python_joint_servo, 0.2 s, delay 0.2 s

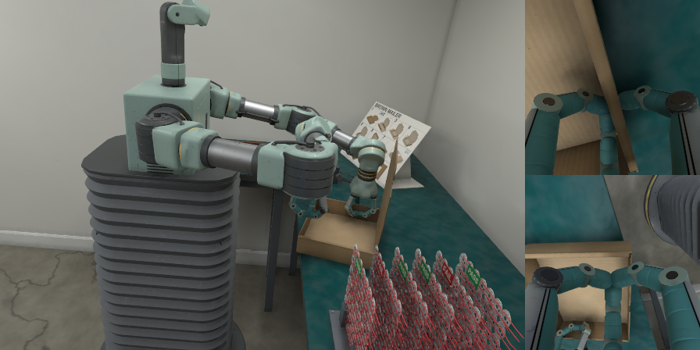R joints 94 32 -94 121 -126 105 105, 424 -111 132, 7 -1 -100, -65 76 -5, 0, tips 0 -9 132, 7 2 133, -6 4 132. L joints 79 13 -89 56 -136 105 100, 622 124 20, 0 11 -99, 1 99 11, 5, tips 0 14 135, 7 -6 131, -3 -7 131. Torso joints 340. Base. Camera 288 -1048 661, 0 91 -41, 100 3 7
right.servo_j([1.644, 0.562, -1.643, 2.112, -2.191, 1.833, 1.838])
right.gripper.move(0.000)
right.move_thumb(0.000, -0.009, 0.132)
right.move_index(0.007, 0.002, 0.133)
right.move_middle(-0.006, 0.004, 0.132)
left.servo_j([1.381, 0.220, -1.548, 0.972, -2.378, 1.841, 1.744])
left.gripper.move(0.005)
left.move_thumb(0.000, 0.014, 0.135)
left.move_index(0.007, -0.006, 0.131)
left.move_middle(-0.003, -0.007, 0.131)
torso.move(0.340)
base.move(0.000, 0.000, 0.000)

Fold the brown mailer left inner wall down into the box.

right.servo_j([1.643, 0.557, -1.643, 2.110, -2.192, 1.833, 1.841])
right.move_thumb(0.000, -0.008, 0.132)
right.move_index(0.004, 0.001, 0.130)
right.move_middle(-0.003, 0.003, 0.131)
left.servo_j([1.380, 0.223, -1.549, 0.974, -2.379, 1.841, 1.747])
left.gripper.move(0.000)
left.move_thumb(0.000, 0.013, 0.134)
left.move_index(0.005, -0.006, 0.130)
left.move_middle(-0.001, -0.007, 0.130)
